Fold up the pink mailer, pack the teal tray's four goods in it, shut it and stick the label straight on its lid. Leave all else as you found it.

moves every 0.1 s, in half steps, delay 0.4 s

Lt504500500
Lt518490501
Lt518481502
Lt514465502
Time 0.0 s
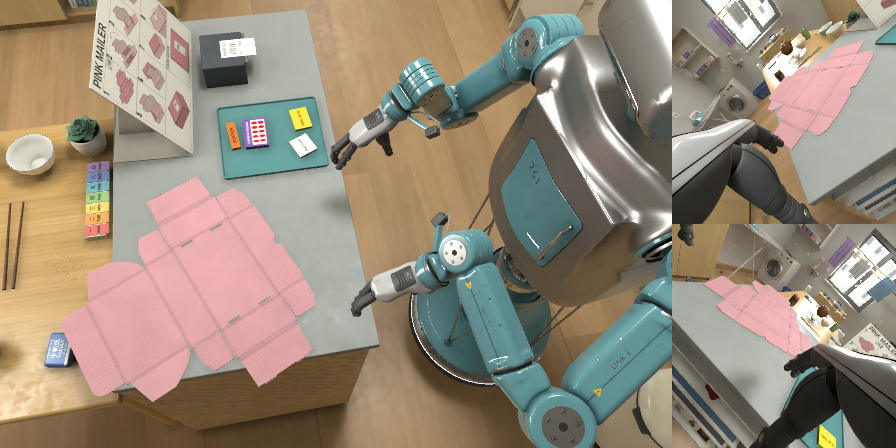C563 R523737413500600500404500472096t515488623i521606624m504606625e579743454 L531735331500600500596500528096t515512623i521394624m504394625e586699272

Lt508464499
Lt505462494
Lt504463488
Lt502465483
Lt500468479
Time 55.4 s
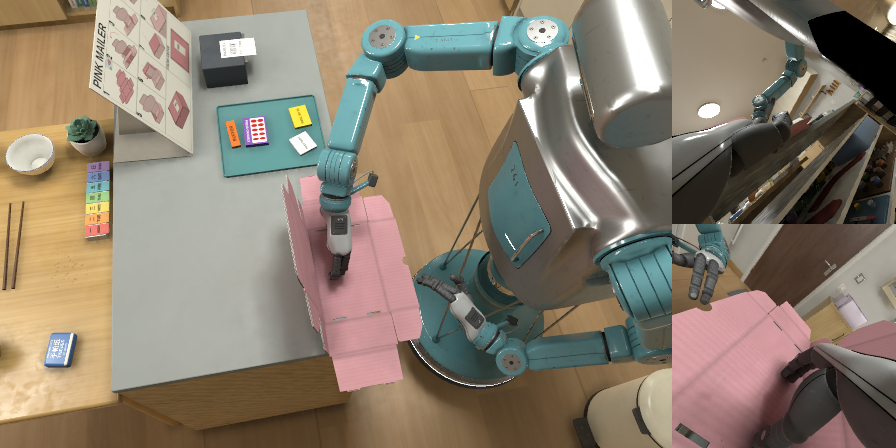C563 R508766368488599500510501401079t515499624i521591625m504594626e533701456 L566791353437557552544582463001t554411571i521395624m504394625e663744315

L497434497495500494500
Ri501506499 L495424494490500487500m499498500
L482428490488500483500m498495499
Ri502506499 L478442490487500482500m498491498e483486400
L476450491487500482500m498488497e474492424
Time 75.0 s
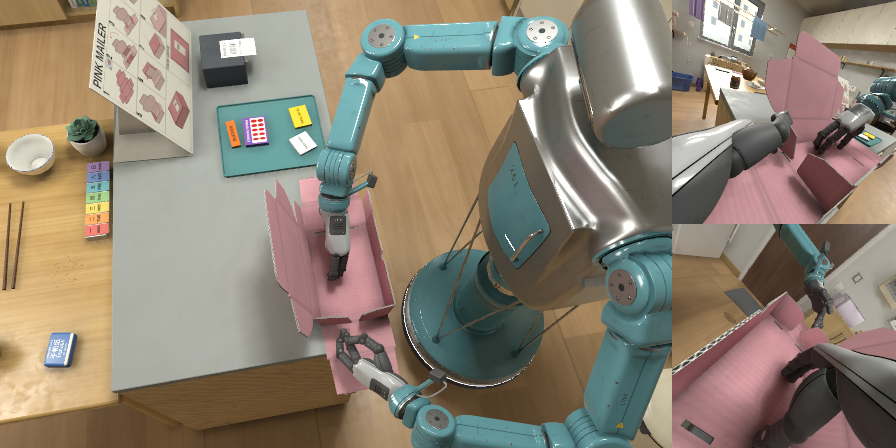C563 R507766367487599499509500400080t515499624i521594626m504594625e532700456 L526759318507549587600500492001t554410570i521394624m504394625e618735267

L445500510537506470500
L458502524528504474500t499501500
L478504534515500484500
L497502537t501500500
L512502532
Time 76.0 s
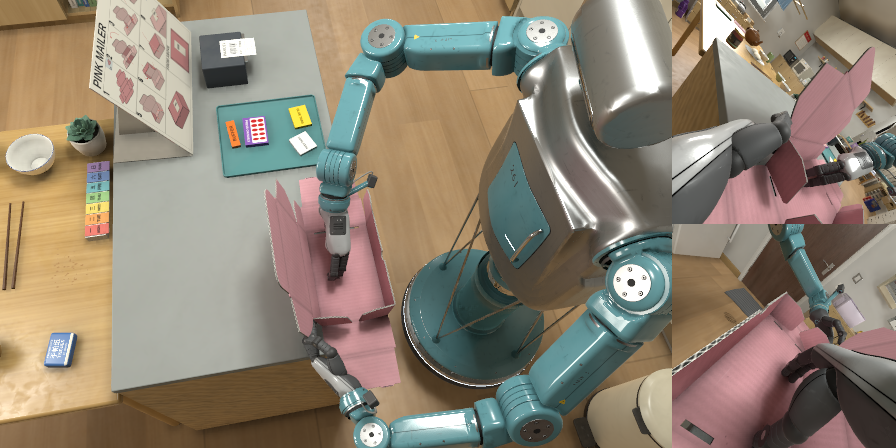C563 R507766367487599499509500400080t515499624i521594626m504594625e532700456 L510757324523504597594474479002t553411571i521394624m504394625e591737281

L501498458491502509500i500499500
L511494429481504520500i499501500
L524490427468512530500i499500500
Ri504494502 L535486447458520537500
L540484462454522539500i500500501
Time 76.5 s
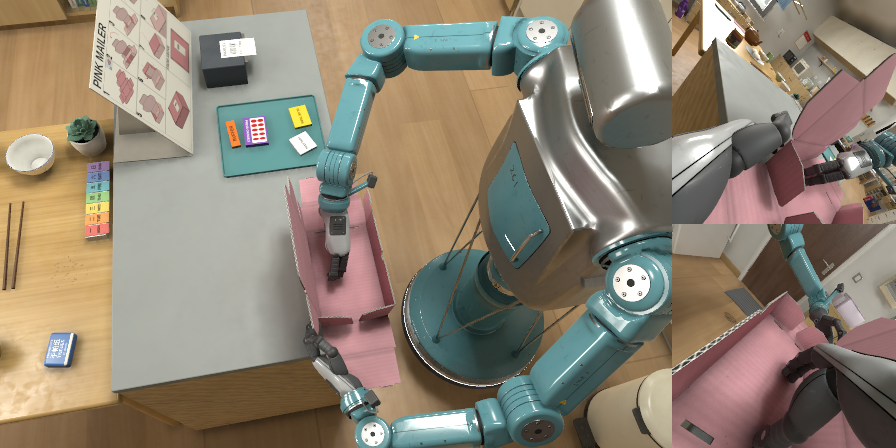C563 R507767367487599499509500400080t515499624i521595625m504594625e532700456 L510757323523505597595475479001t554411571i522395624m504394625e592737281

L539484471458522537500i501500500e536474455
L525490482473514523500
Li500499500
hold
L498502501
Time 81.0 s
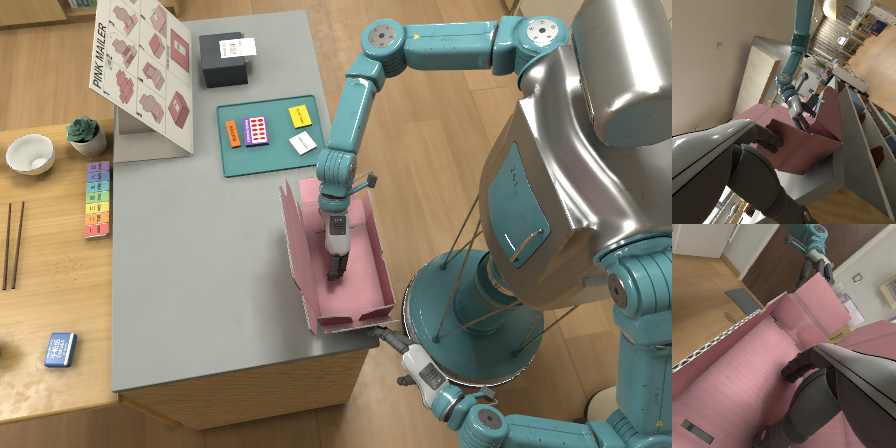C563 R507766367487599499509500400080t515499624i521594625m504594625e532700456 L534753308449579533544557431096t515512623i521394624m504393626e637734268

L470476525466510502500t500488501i500515501m500512500
L470474525464510503500t500492500i500511500m500512500
L470474525464510503500i500511500m500512500
Ri503494502 L469476523466510502500t500498498i500511500m500512500
L473482523473508504500t500493499i500506500m500512500
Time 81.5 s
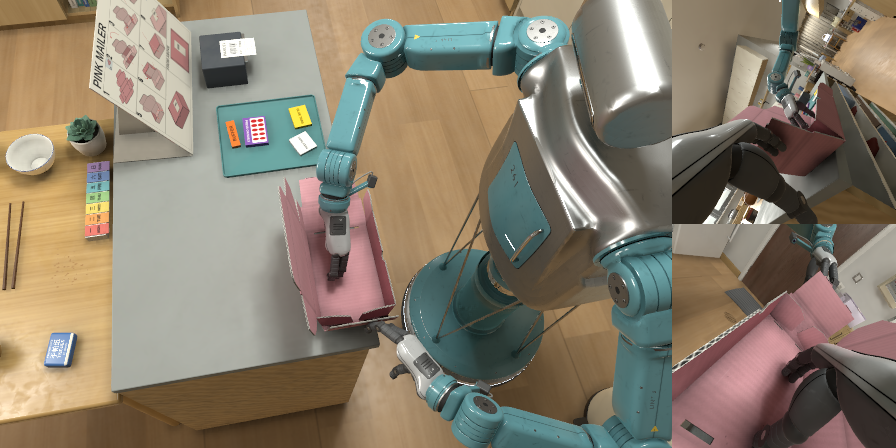C563 R507766367487599499509500400080t515499624i521594625m504594625e532700456 L531751310449582526541550424087t515505624i521404626m504400625e633731264

L478488523479506507500t500488500i500505500m500505500
L480492523484506507500t500488500m500505500
L480494523485508507500t500496500i500505499
L480494523484508509500t501487499i499512498m500507499
L480494524484508509500t502475494i499518495m500510497
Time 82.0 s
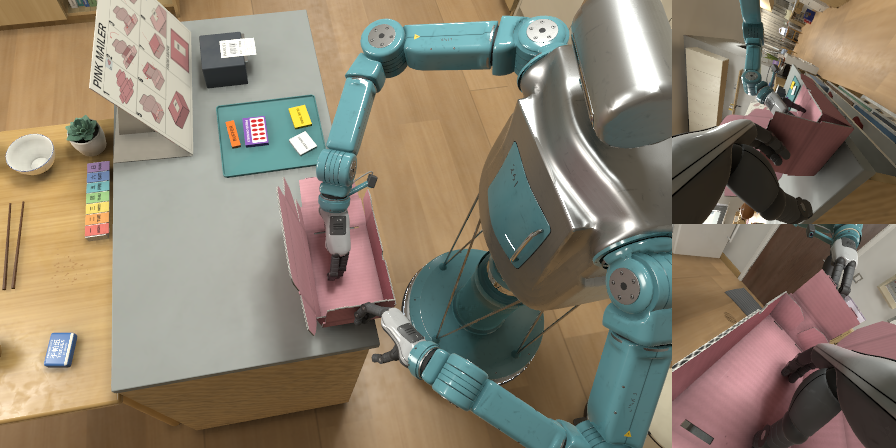C563 R507766367487599499509500400080t515499624i521594626m504594625e532700456 L523744316447585503532524408055t515492624i521422626m504422625e616728261

L482500524485506507500t502474493i499515496
Ri503495501 L484506523487506506500t499507501i501490502m500494501
L486510522487506506500i501484504m500489503
L486510522488506508500m500488503
L487510524488506508500m500491501
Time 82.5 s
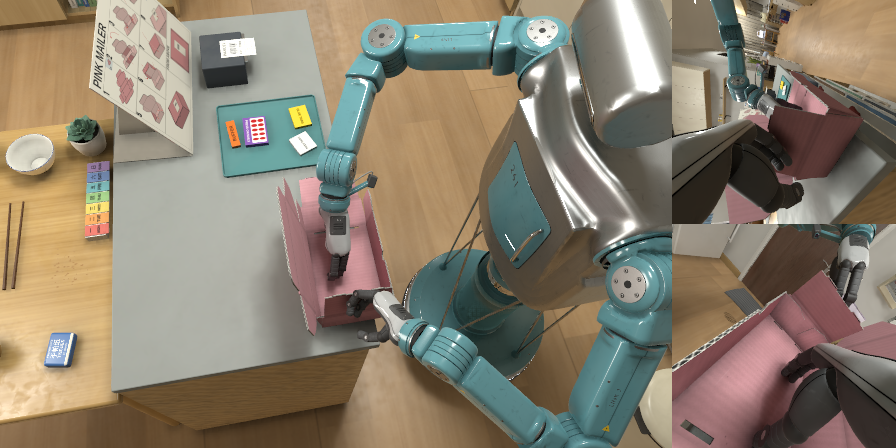C563 R507766367487599499509500400080t515499624i521594626m504594625e532700456 L518742322440580495524512404018t517469622i520438622m504432623e607730264

Ri504495500 L487510524488504508500i500497500
L487514519492502506500i500495500
Ri504496500 L490520516i500494501m500503500
L493522514499500503500i500493501m500505500
L493524514500500504500i500492501
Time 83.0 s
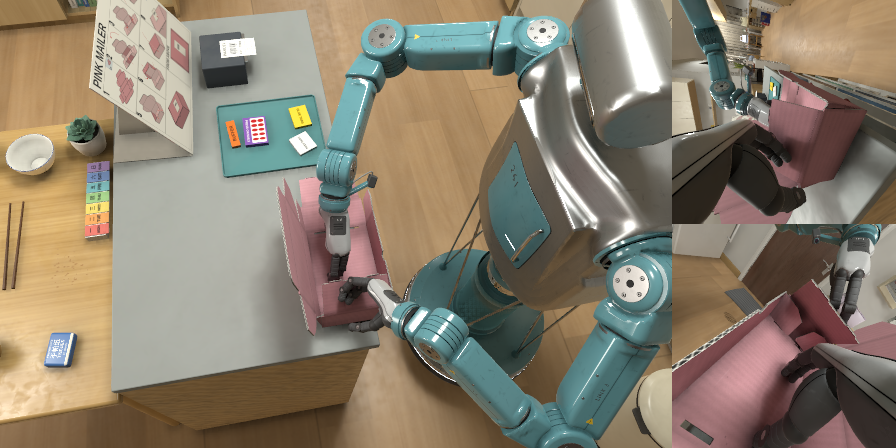C563 R507766367487599499509500400080t515499624i521594626m504594625e532700456 L515744328435575489518502402041t515481624i521429625m504421626e601732269

L493524514500500504500i501492501
L492524512499500503500i501491501
Ri503495502 L495520509i502490501
Li502492501
hold
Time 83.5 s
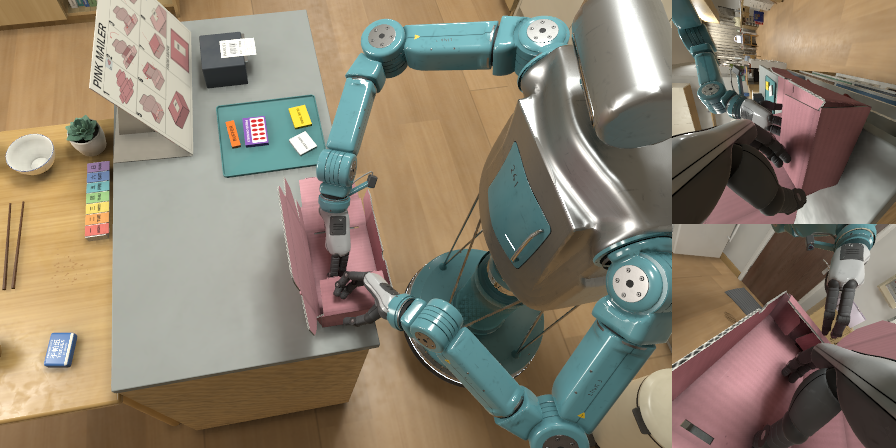C563 R507766367487599499509500400080t515499624i521595625m504594625e532700456 L513747331431571488518500402040t515481624i520429624m504424626e600735272

hold
Li502497501
Li502498501
hold
Li502499500
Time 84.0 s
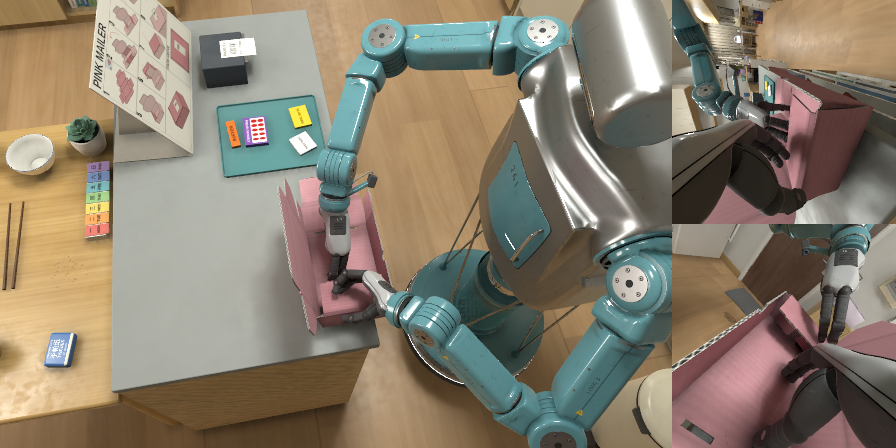C563 R507766367487599499509500400080t515499624i521594626m504594625e532700456 L512749333430570488518500402043t515481624i520422625m504424626e601736274

Li502500500
hold
Ri504495500 Li502501500
hold
Li501501500
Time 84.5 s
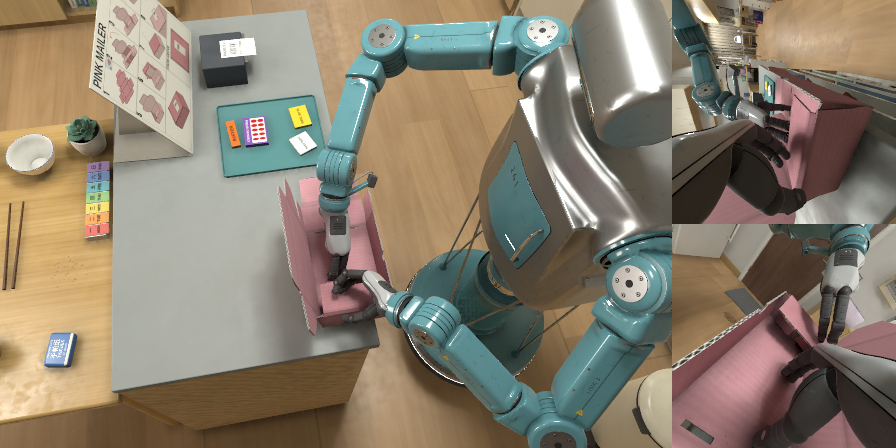C563 R507766367487599499509500400080t515499624i521594626m504594625e532700456 L512749333430570488518501402043t515481624i521422626m504424626e601736274

L499510498i501502500
L497520497500500496500
L491532495501500493500
L489540494500500491500i501501500
Ri503494502 L489544494499500489500
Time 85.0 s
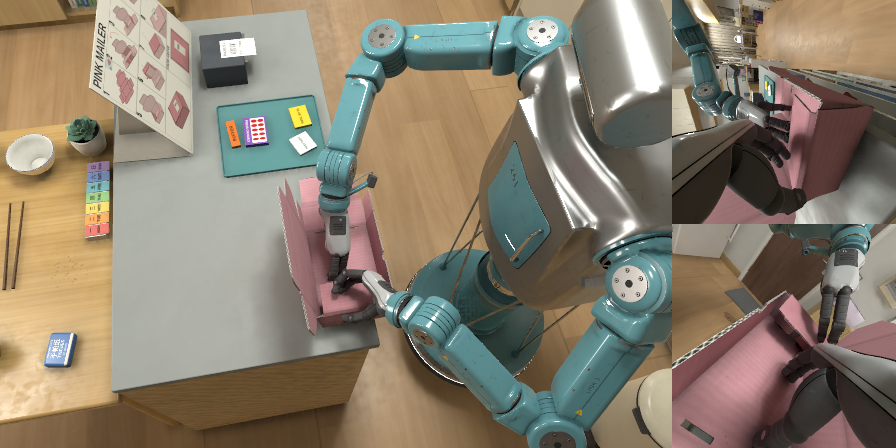C563 R507766367487599499509500400080t515499624i521595625m504594625e532700456 L512749333430570488518501402043t515481624i522423626m504424626e601736274

L493538494501500484500i500501499
L495538494503500477500
L497544493502500471500
L498548490501500469500i501505500
L499540489499500478500t500496499i501504500m500502499
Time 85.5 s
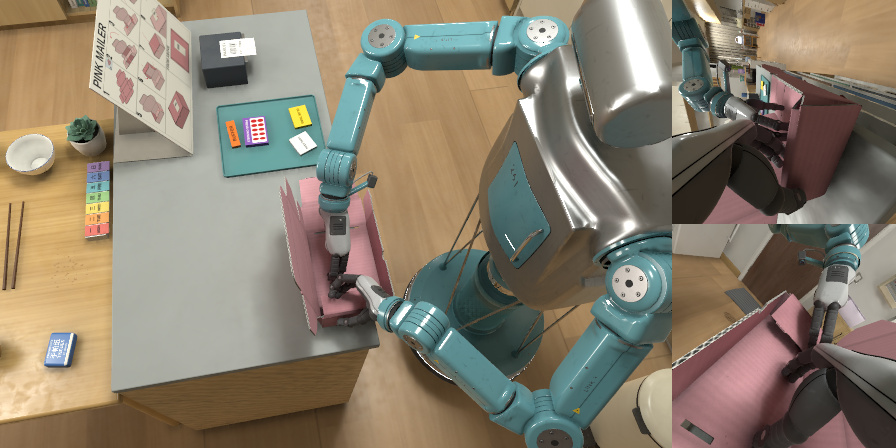C563 R507766367487599499509500400080t515499624i521595625m504594625e532700456 L510756333434574489517501402042t515481624i522423626m504424626e600737275

Lt501492499i501505500m500505499
Ri504493501 L503534488494498492500
Lm501505500
L501530488
Lt501495500i501506501m501504500
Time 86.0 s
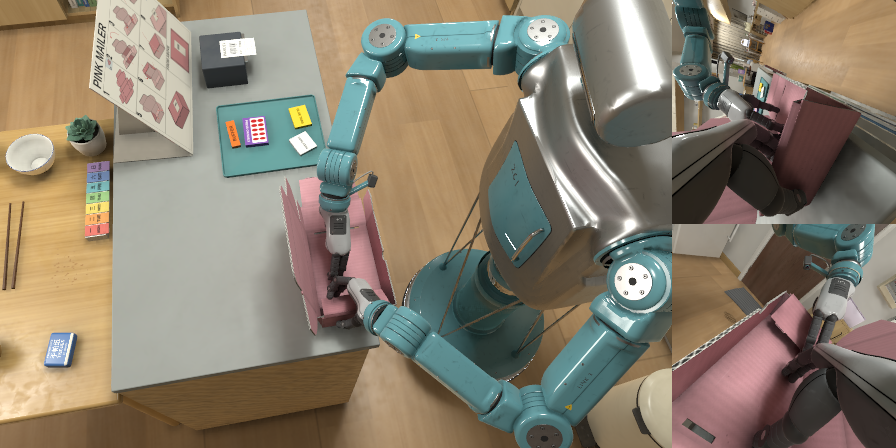C563 R507766368487599499509500400080t515499624i521595626m504594625e532700456 L510761334448585494517503401046t515482624i519419625m503422625e595735276

L502526486493500494500t500498500i501502500m501502500
L503522483492500497500t500501500i500500499m500499500
L504516480492498502500t500502500i500500499
L504510480493498503500t500503500i500501500m501500500
L502502486493498508500t500504500i501501501m501501500
Ri504493500 L501494493493498514500t500506500i501501501m501500500
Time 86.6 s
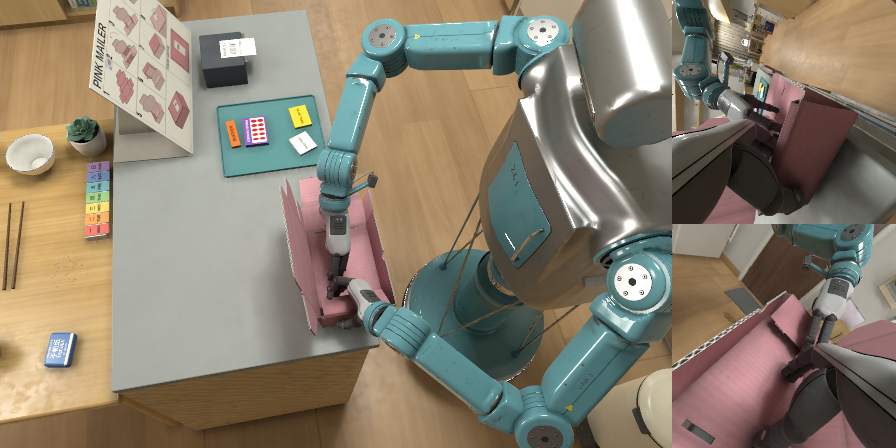C563 R507766367487599499509500400080t515499624i521595626m504594625e532700456 L510761333448585494517503401048t514481624i519415625m502420625e595735276

L501488497493500519500t501507500i502502501m501500499
L502482499493500519500i503504501m502500500
L503476501496500515500i503504501
L504472498498500510500e508504498
Ri503494502 L505470496499500507500i502503501
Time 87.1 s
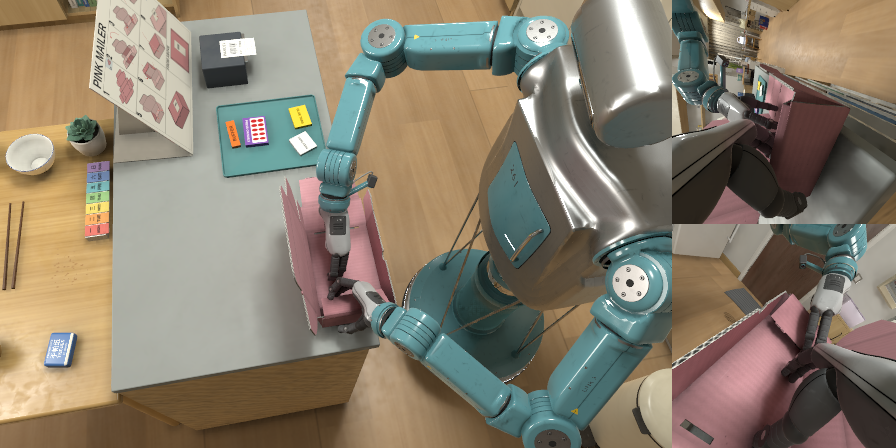C563 R507766367487599499509500400080t515499624i521594625m504594625e532700456 L510759332440579490517501402058t514486624i519409624m502416625e598735274

L505472496499500507500
L501482497
L499496498i500501500
L497508499499500498500
L496518502500500496500i499500500
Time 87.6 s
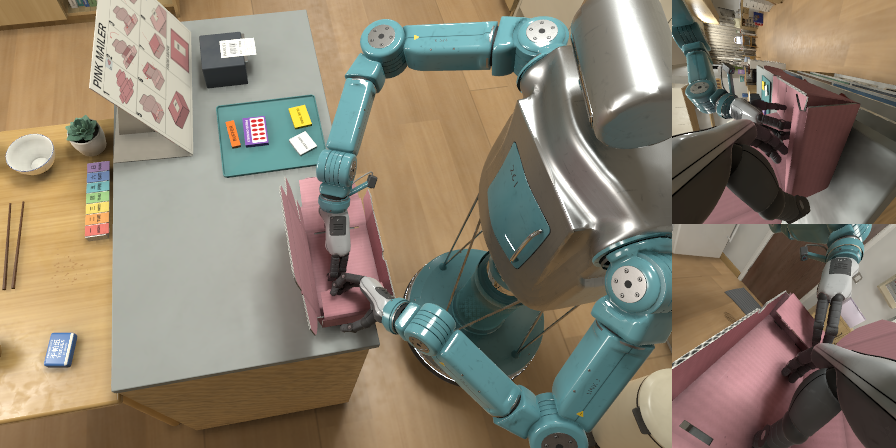C563 R507766367487599499509500400080t515499624i521594625m504594625e532700456 L511752331431571488517500401061t515490624i522412626m504416625e601736273

L495524502502500495500i499500500
L494526501500500496500i499499500
L494526501500500496500
L495524502500500496500
L496516502500500496500
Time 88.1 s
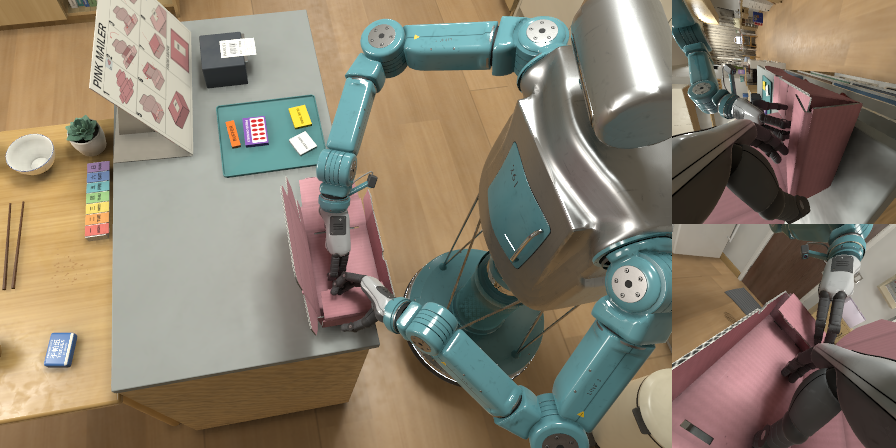C563 R507766367487599499509500400080t515499624i521594625m504594625e532700456 L511752331431572488517500401060t515490624i522413626m504416625e601736273

hold
hold
L498510501499500503500t501498500i501498499m500502500
L498516501498500505500t501495500m500505500
L500518500498500505500
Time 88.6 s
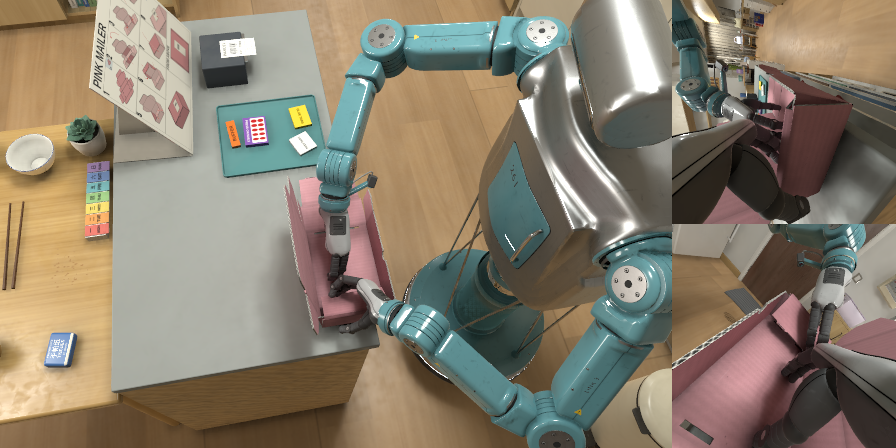C563 R507766367487599499509500400080t515499624i521594625m504594625e532700456 L511757332434574489517500401061t515490624i521412626m504416625e601737274

L500518500499500507500t500495500m500505500
L500520500t500496500i500500501m500505500
L498518501498500505500t500496500m500499500
L498518501499500507500t500495500i500507501m500501500
L500522500499500507500i500507500
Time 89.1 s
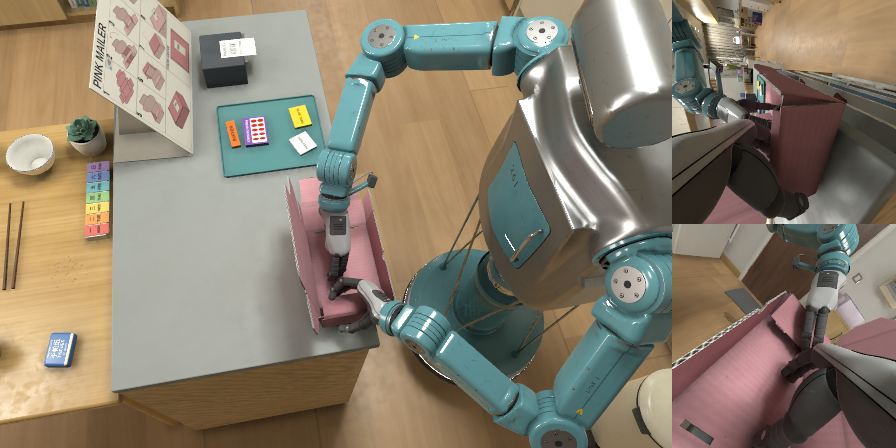C563 R507766367487599499509500400080t515499624i521594625m504594625e532700456 L511759332431572488517500401056t515486624i521410625m504420625e602738274

L500522500498500505500
L500522500498500505500t500496499i500505499m500504499
L500522500498498505500t500495499i500505499m500505499
L499526498t500494499i500506500m500506499
Ri503494501 L497518497502500486500t500493499i500506500m500506499
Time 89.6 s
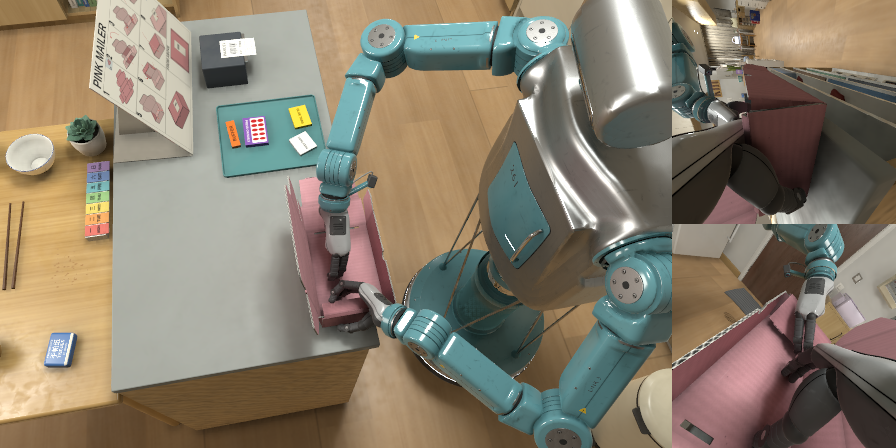C563 R507766367487599499509500400080t515499624i521594625m504594625e532700456 L511764332427567487517500401046t515480624i521415626m504422625e606739275

L494508496506500469500t501492499i500506500m500506500
L489498496506500460500t501491499i500506500m501506500
L490492498505500458500t501490498i500507499
L493492499505500473500t501490498i500506499m500506499
Lt500493499i500503500
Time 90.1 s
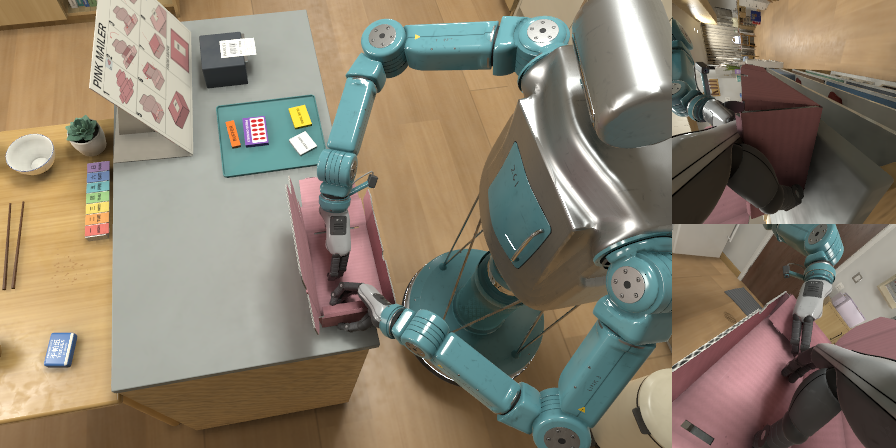C563 R507766367487599499509500400080t515499624i521594625m504594625e532700456 L511766333432572488517500401037t515476623i520421625m504426624e605739276

Lt499496499i501500500m500504499
Lt499498500i500499501m500502500
Lt499495499i500501500m500503500
L498500496t500484496i500508499m500506499
Ri504495501 L498502495498500501500t501480495i500511498m500508498
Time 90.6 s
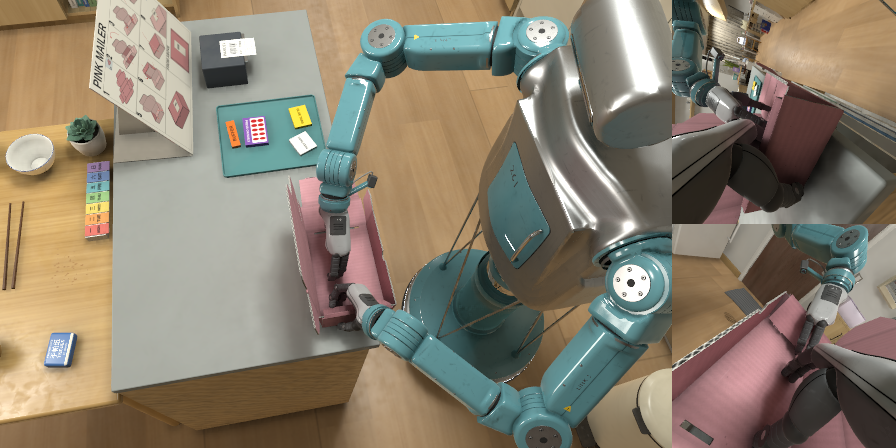C563 R507766367487599499509500400080t515499624i521594625m504594625e532700456 L510765332451587492517500401032t516474624i521425625m504429625e595735276

L498502496t501479494i500512498m500509497
L501502497498500501500t500480494i499511498m500510497
L500502496t500479493i499512497m501510497
L500502496499500503500t501479493i499512497m501511497
L499502494t501478492i500513496m501512496
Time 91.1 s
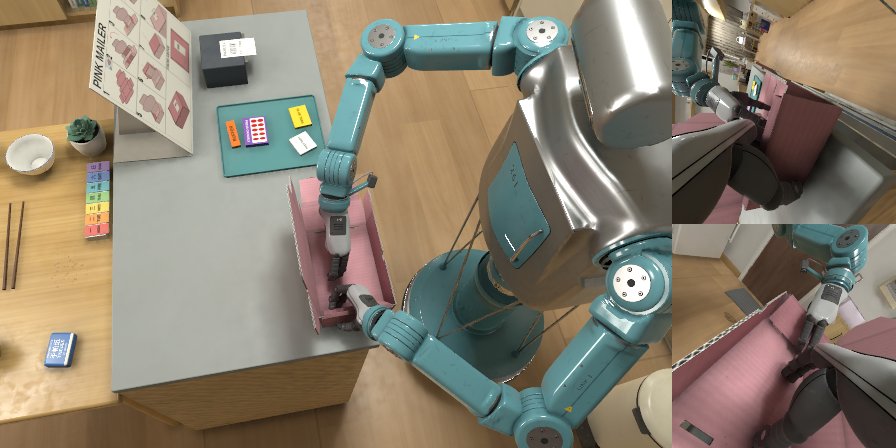C563 R507766367487599499509500400080t515499624i521594625m504594625e532700456 L510765331450586491517500401026t516471623i521428625m504431625e595735275

L499504494498498501500t501478492i500514497
L501504493498498501500t501477491i500515496m500513495
L500504491t501477491m500514495
L500502491505500502500t502476491i499516496
Ri503494501 L499500489511500504500t502476490i499517495
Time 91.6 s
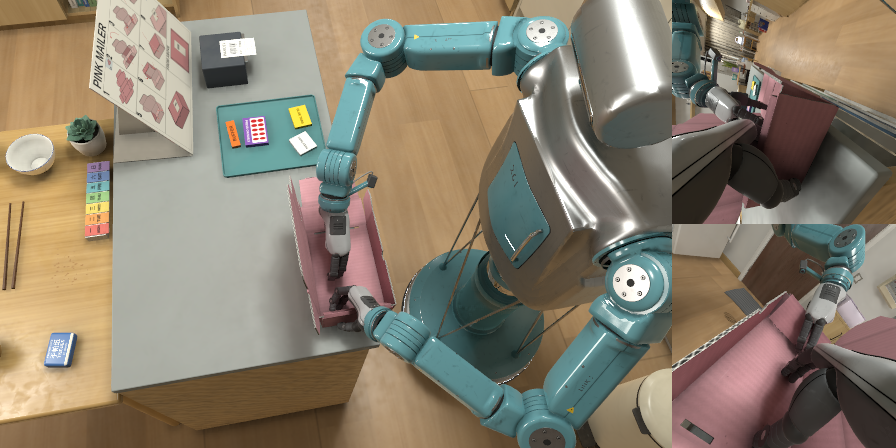C563 R507766367487599499509500400080t515499624i521594625m504594625e532700456 L511765331449585491517499401022t516468623i521429625m504432626e596735275

L499498489515500504500t502475490i499518495m501516494
L499494489515498504500
L500494491516498506500t503475489i500519494m501517493
L498492492516498506500
L498492492511500504500t503473488i499520494m501518493
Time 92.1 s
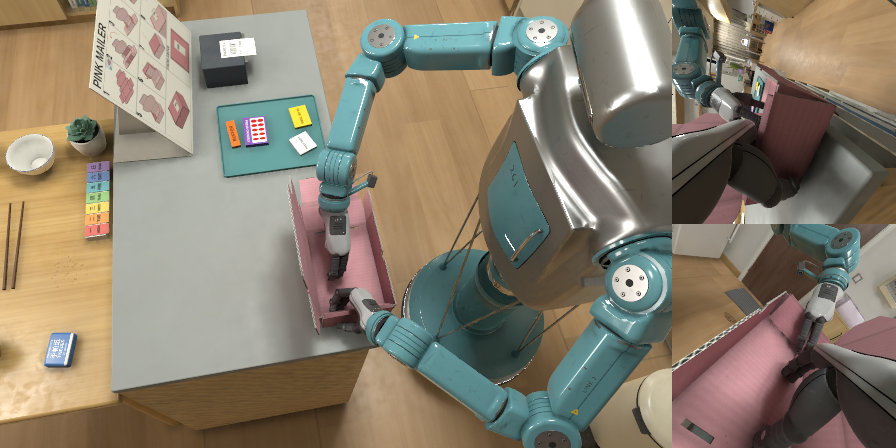C563 R507766367487599499509500400080t515499624i521595625m504594625e532700456 L511765330447584495517505402020t515466623i521429625m504431626e598735274

hold
Ri502492501 Lt502472487m500518492
L496494495
hold
Ri502491501 L497498497490498502500
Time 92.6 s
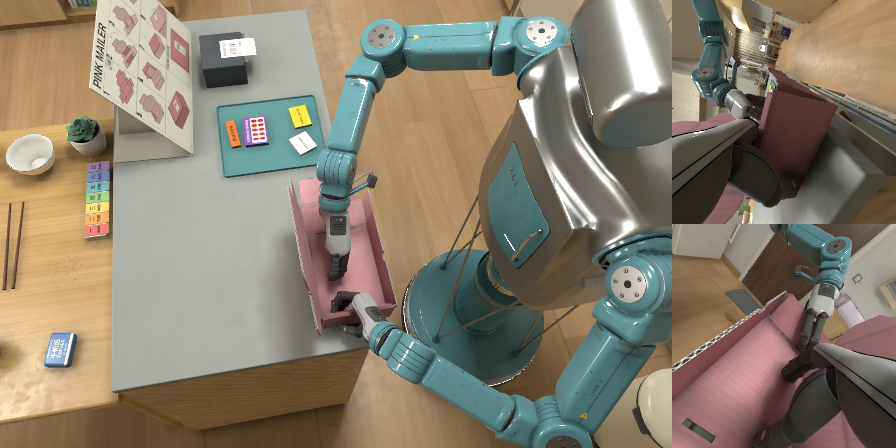C563 R507766367487599499509500400081t515499624i522596625m504594625e532700456 L511765329444583505517517403019t516466623i521431625m505432626e602735272

L496504500477498504500e490506511
L496510502470498503500
L496514500472498502500
Ri502491502 L497512497487498500500
Ri502490502 L497510493504500498500
L497508493512500497500
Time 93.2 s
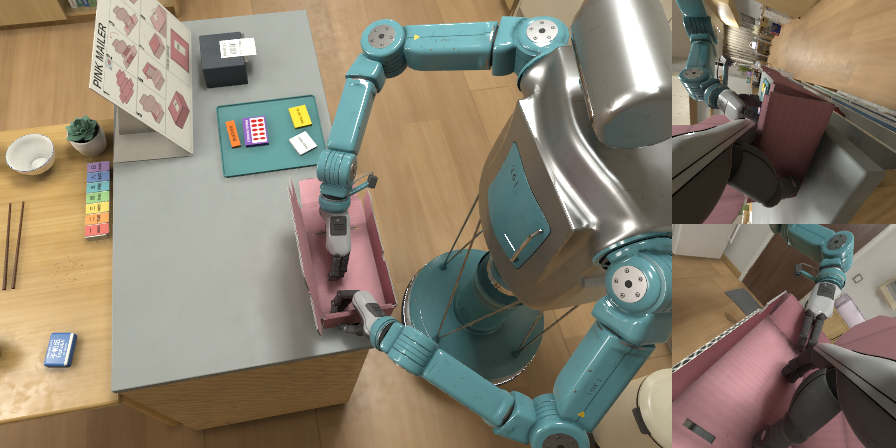C563 R507766367487599499509500400081t515499624i521595625m504594625e532700456 L511765330443582498517510402018t516466623i521431625m504433625e602736273

L497506493512498497500
Ri502490501 L497504493513498499500
L497502493513500499500
Ri502489501 L497500493513500499500
L495498494513498499500
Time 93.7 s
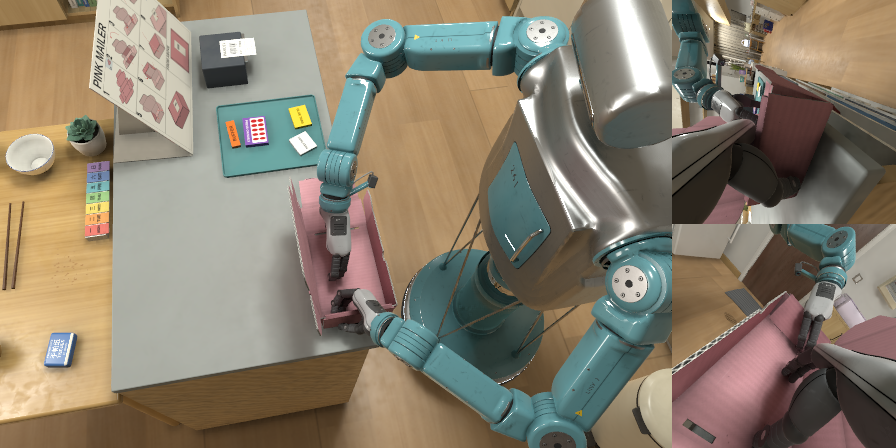C563 R507766367487599499509500400080t515499624i521595626m504594625e532700456 L511765330443582495517506402018t516466623i520432624m504434625e601736273

L495498494509498500500
hold
hold
L497502497487500501500
L496506500477500502500
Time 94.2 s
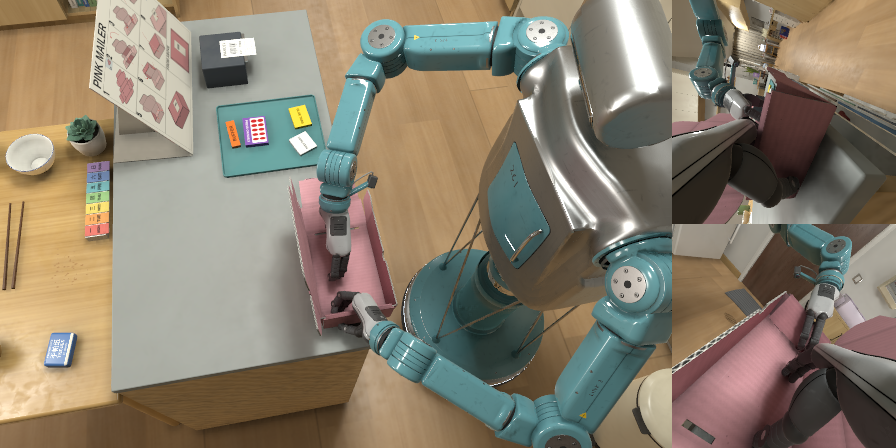C563 R507766367487599499509500400080t515499624i521595625m504594625e532700456 L511765330444583504517516403018t515466623i521432625m504433625e602736272

L496510502472498502500
Ri502489501 L496514500474498501500
L497512497487498500500
L498510495502500499500
Ri503488501 L497508493510500498500t501472487i501516496
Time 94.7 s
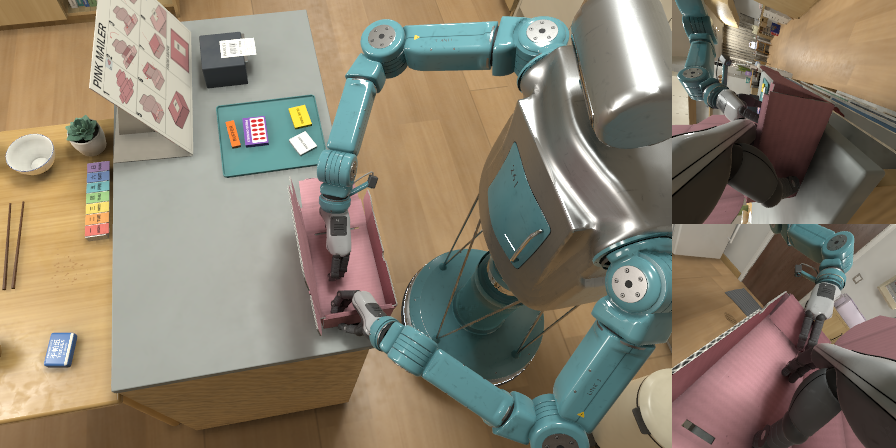C563 R507766367487599499509500400080t515499624i521595625m504594625e532700456 L511765330443582496517507402017t515465623i520432624m504434625e601736273

L497506493513500499500
L497504493513498499500
L497502493514498498500
L497500493514500498500
L497498493513500499500
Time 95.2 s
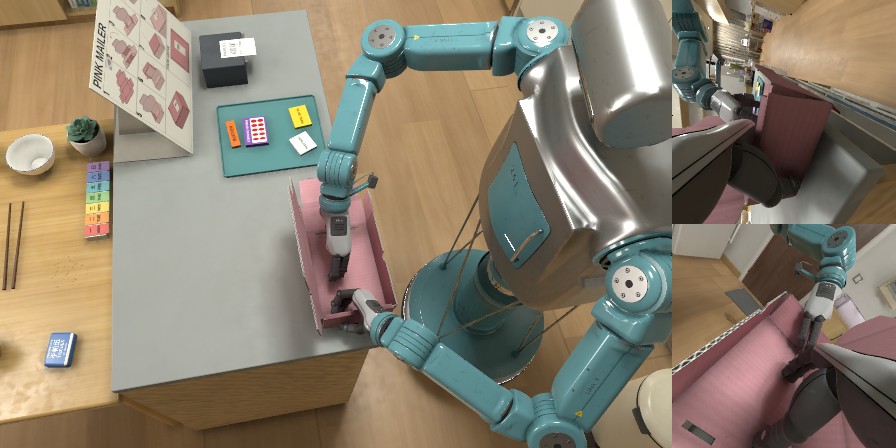C563 R507766367487599499509500400080t515499624i521595625m504594625e532700456 L511765330443582495517505402017t516466623i521432624m504434625e600736273

hold
hold
hold
Ri502488502 L496494500491500500500t500486495i499509498m500509497
L495488504481500498500t500501500i500501500m500501500
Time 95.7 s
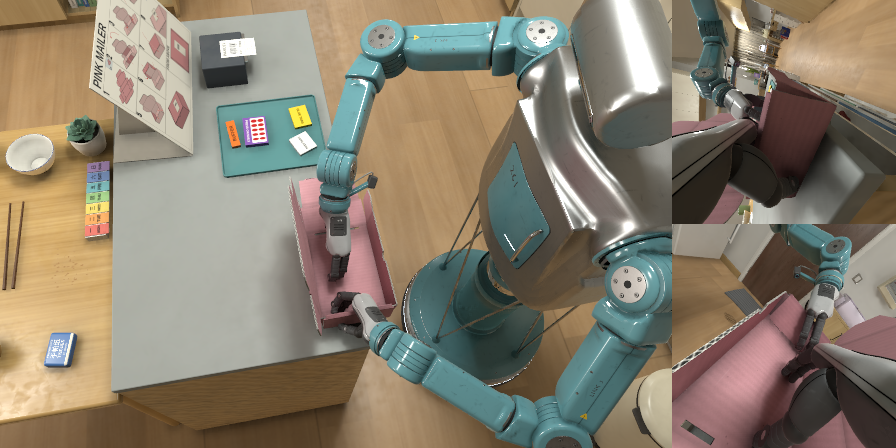C563 R507766367487599499509500400080t515499624i521595625m504594625e532700456 L511765329444583505517517403017t515465623i522432625m504433625e602735272

L494484507479498497500i500499500m500499500
L495482509479498498500t499500500i500499500m500498500
L497484508485500505500t499500500i500498500m500497500
L500482509491500515500t500500499i500498500m500497500
L502480508496500520500t500510500i500492500m500492500
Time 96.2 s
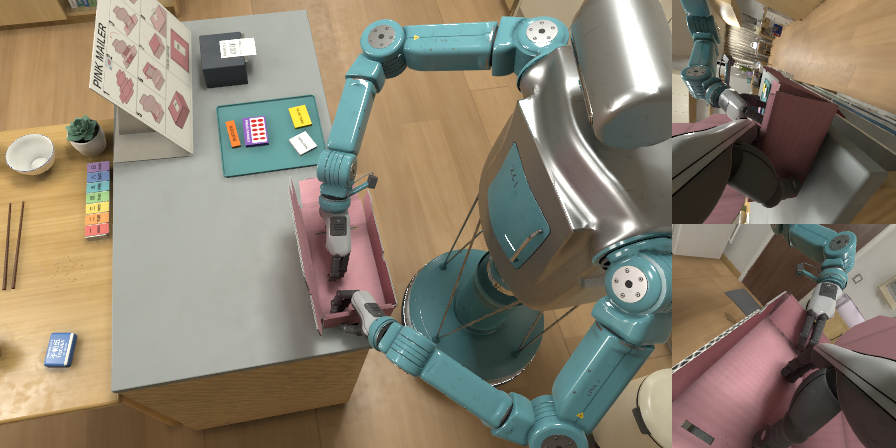C563 R507766367487599499509500400080t515499624i521594626m504594625e532700456 L511764330445584497517508402021t516468623i522431625m504433626e600735272

L502478508496500520500t500518499i499485499m500488499
L502476504498500514500t500522500i499481499m500487500
Ri502488501 L504474498498500510500t500515500i498484499m500492500
L504472494499500507500t500505501i499490499
L504472494499500507500
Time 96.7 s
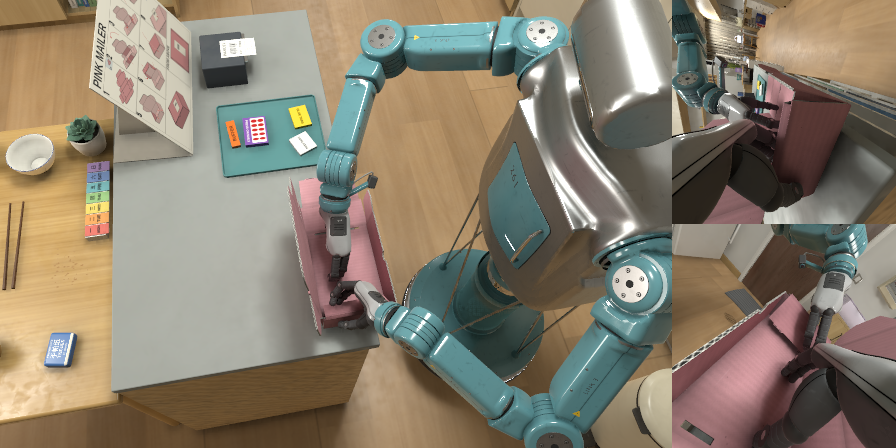C563 R507766367487599499509500400080t515499624i521594626m504594625e532700456 L511758331437577489518500402037t515476624i522423626m504426626e599735273

Ri502489500 L501482497t500497501i500499500
L498496501t500498500i500505501
L496510502501500497500t500500499i501508501
L495520502500500496500t500501500i501508501
L495524502500500496500i501506500
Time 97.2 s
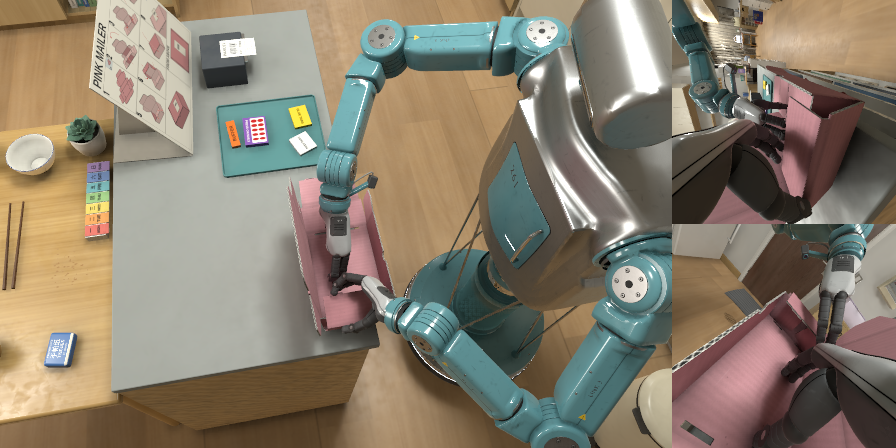C563 R507766367487599499509500400080t515499624i521594626m504594625e532700456 L512750331430571488518500402067t515492625i520404624m504416626e601734271

L494526505502500495500t503494501i500502501m500501500
Ri502488502 L494530505504502494500t503487500i500503500m500503499
L492532506504502494500t505485501
L494528507t507486501
Ri502493501
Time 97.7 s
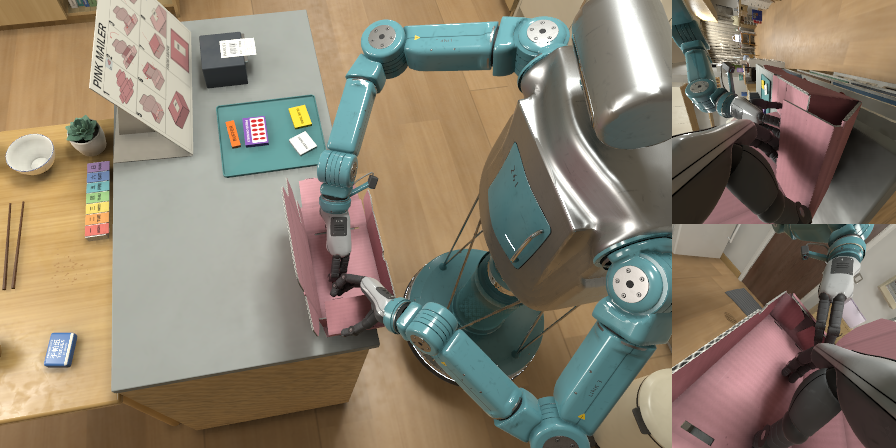C563 R507766367487599499509500400080t515499624i521594625m504594625e532700456 L512752331432572487518499402069t511499624i521413625m504416626e601734271

Ri501496501
hold
Ri501498501 L497518508
Ri502499501 L495524509504504498500
Ri502499500 L496530511503506501500
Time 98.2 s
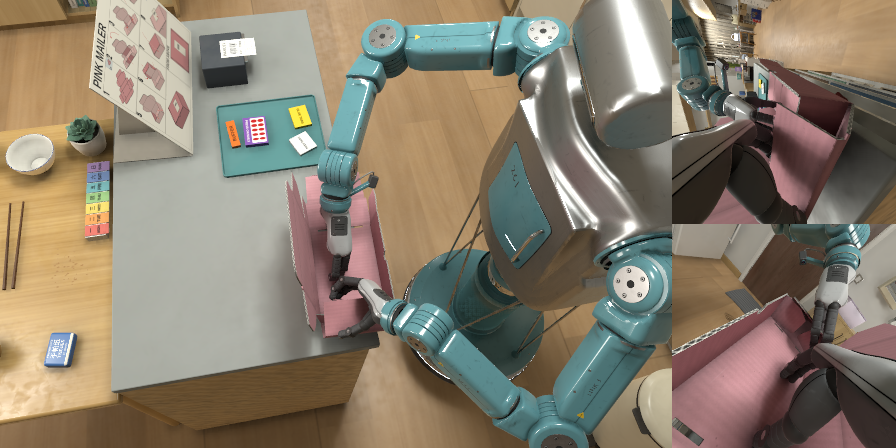C563 R508766367487599499509500400077t515499624i521589626m504594625e532700456 L511755331433573486519499402066t505499623i521415625m504419625e600735272

Ri502500500 L495536513505508502500
Ri502501500 L495538513505508502500
Ri502502500 L496540515505508502500
Ri502505500 L498538519505508502500t512482502i500501500
Ri502507500 L498538519507506501500t513480502
Ri502508500 L498540519507506501500t513478502i500502500m500501500
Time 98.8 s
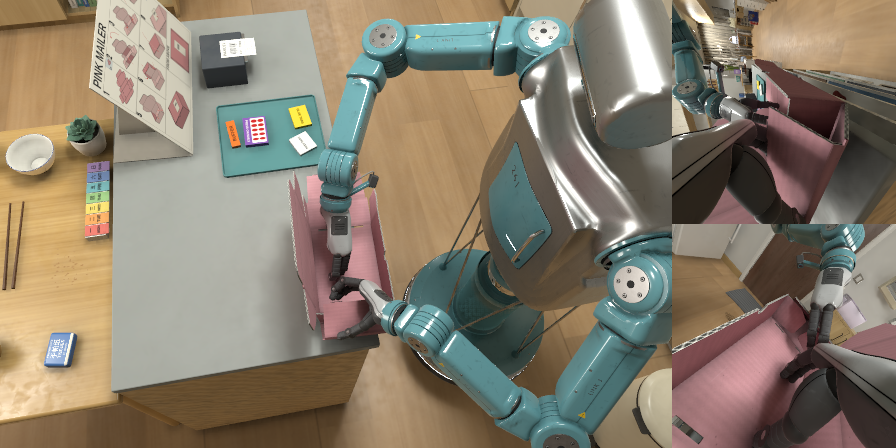C563 R508766367487599499509501400077t515499624i521588626m504594625e532700456 L511757331430570487517498401069t503502623i521415625m504419625e601735272

Ri502510499 L499540518507506501500t513481502i500499500m500500501
Ri502513499 L501538517505504502500i500499500
Ri502515499 L502536519505504502500e516514515
Ri501517498 L503532521t513480502
Ri501517498 L495512504507502481500
